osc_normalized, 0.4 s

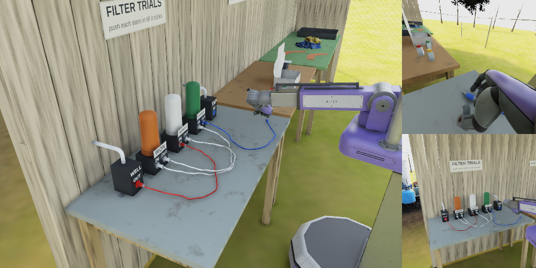R 636 -26 60, 40 -34 -85, -66 -75 -1, 16, tips 17 24 104, 18 73 105, 6 36 87, -8 32 78, -18 32 70. Base. Camera -83 1493 837, 54 -69 -48, -79 -61 -1

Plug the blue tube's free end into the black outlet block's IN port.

[-0.051, -0.050, -0.060, 0.003, -0.013, -0.026, 0.66, 0.000, 0.000, 0.000, 0.000, 0.000, 0.000, 0.000, 0.000, 0.000, 0.000, 0.000, 0.000, 0.000, 0.000, 0.000, 0.000, 0.000, 0.000]
